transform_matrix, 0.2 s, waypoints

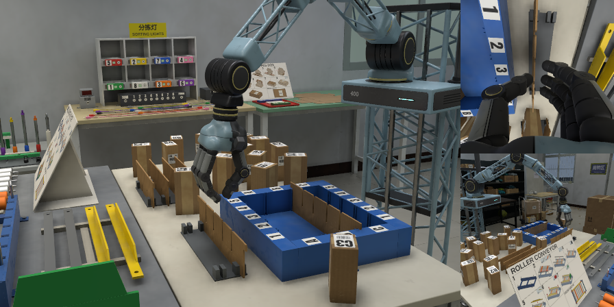R 901 114 166, 9 -3 -100, 95 -29 10, 14, tips 0 -20 175, 30 17 178, 0 17 178, -30 17 178. Camera 1575 1032 548, -59 -77 -25, -79 61 -2
matrix: 0.295 0.951 0.095 0.901 0.955 -0.294 -0.029 0.114 0.000 0.099 -0.995 0.166; gripper: 0.014; thumb: 0.000 -0.020 0.175; index: 0.030 0.017 0.178; middle: 0.000 0.017 0.178; ring: -0.030 0.017 0.178

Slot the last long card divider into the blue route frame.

matrix: 0.295 0.951 0.095 0.900 0.955 -0.294 -0.029 0.114 0.000 0.099 -0.995 0.152; gripper: 0.013; thumb: 0.000 -0.021 0.175; index: 0.030 0.017 0.179; middle: 0.000 0.016 0.178; ring: -0.030 0.016 0.178
